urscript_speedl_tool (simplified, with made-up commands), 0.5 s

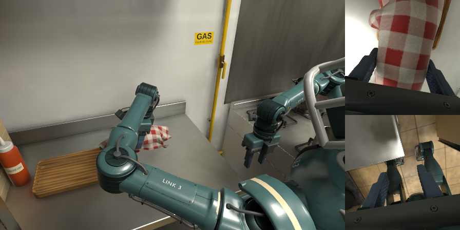R 296 521 536, -1 100 1, 94 0 35, 49. L -131 506 645, -25 96 9, -32 -17 93, 74. Base. Camera 646, 1 53 85, 100 -2 0

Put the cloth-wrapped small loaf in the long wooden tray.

right: speedl(in_tool([0.000, 0.000, 0.000, 0.00, 0.00, 0.00]), a=5)
right: rq_move(141)
left: speedl(in_tool([0.194, 0.108, 0.062, -0.22, 0.02, -0.11]), a=5)
left: rq_move(89)
set_base([0.000, 0.000, 0.000])
